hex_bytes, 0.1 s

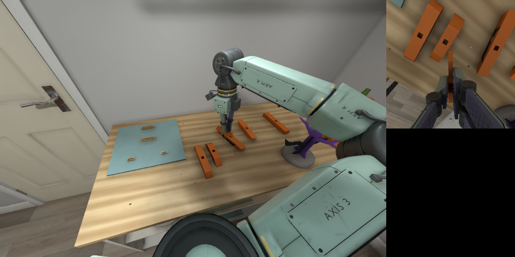R 131 360 389, 11 99 -9, 65 0 76, 5. Base. Head 12 43. Camera 550, 0 68 73, 100 0 0

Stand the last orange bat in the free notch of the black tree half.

7238CC7E3824814893FFD800800800800800
